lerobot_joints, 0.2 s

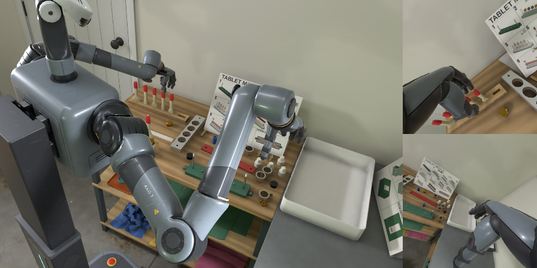R joints -28 65 66 130 88 -96 12, 355 -492 544, 0 0 -100, 100 0 0, 96, tips 17 -13 122, 29 106 123, 6 107 125, -18 107 121. L joints 53 57 -73 87 37 -53 75, 684 263 212, -1 0 -100, -97 -24 1, 36, tips 16 -20 123, 26 -73 125, 6 -73 125, -13 -40 67. Torso joints 836. Base. Camera -326 -771 1161, 60 47 -65, 66 -75 7
{"right_j1.pos": -27.6, "right_j2.pos": 65.4, "right_j3.pos": 66.5, "right_j4.pos": 129.8, "right_j5.pos": 88.3, "right_j6.pos": -95.9, "right_j7.pos": 12.5, "right_grip.pos": 100, "right_thumb_x.pos": 16.8, "right_thumb_y.pos": -12.7, "right_thumb_z.pos": 121.9, "right_index_x.pos": 29.1, "right_index_y.pos": 106.0, "right_index_z.pos": 123.5, "right_middle_x.pos": 5.6, "right_middle_y.pos": 107.0, "right_middle_z.pos": 124.6, "right_ring_x.pos": -18.0, "right_ring_y.pos": 106.8, "right_ring_z.pos": 121.1, "left_j1.pos": 52.7, "left_j2.pos": 56.8, "left_j3.pos": -73.0, "left_j4.pos": 86.9, "left_j5.pos": 37.0, "left_j6.pos": -52.8, "left_j7.pos": 75.0, "left_grip.pos": 37, "left_thumb_x.pos": 16.4, "left_thumb_y.pos": -20.4, "left_thumb_z.pos": 123.3, "left_index_x.pos": 25.9, "left_index_y.pos": -72.7, "left_index_z.pos": 124.6, "left_middle_x.pos": 5.6, "left_middle_y.pos": -73.0, "left_middle_z.pos": 124.6, "left_ring_x.pos": -13.1, "left_ring_y.pos": -40.0, "left_ring_z.pos": 66.8, "t1.pos": 835.8, "forward.pos": 0.0, "left.pos": 0.0, "turn_left.pos": 0.0}

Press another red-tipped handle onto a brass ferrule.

{"right_j1.pos": -27.7, "right_j2.pos": 65.3, "right_j3.pos": 66.5, "right_j4.pos": 129.8, "right_j5.pos": 88.4, "right_j6.pos": -95.9, "right_j7.pos": 12.4, "right_grip.pos": 100, "right_thumb_x.pos": 16.8, "right_thumb_y.pos": -12.7, "right_thumb_z.pos": 121.9, "right_index_x.pos": 29.1, "right_index_y.pos": 105.9, "right_index_z.pos": 123.5, "right_middle_x.pos": 5.6, "right_middle_y.pos": 107.0, "right_middle_z.pos": 124.6, "right_ring_x.pos": -18.0, "right_ring_y.pos": 106.8, "right_ring_z.pos": 121.1, "left_j1.pos": 55.5, "left_j2.pos": 48.3, "left_j3.pos": -74.8, "left_j4.pos": 68.6, "left_j5.pos": 41.2, "left_j6.pos": -45.4, "left_j7.pos": 68.8, "left_grip.pos": 38, "left_thumb_x.pos": 16.6, "left_thumb_y.pos": -19.9, "left_thumb_z.pos": 123.3, "left_index_x.pos": 25.8, "left_index_y.pos": -72.8, "left_index_z.pos": 124.6, "left_middle_x.pos": 5.6, "left_middle_y.pos": -72.3, "left_middle_z.pos": 124.6, "left_ring_x.pos": -13.1, "left_ring_y.pos": -40.0, "left_ring_z.pos": 66.9, "t1.pos": 836.1, "forward.pos": 0.1, "left.pos": 0.0, "turn_left.pos": 0.0}
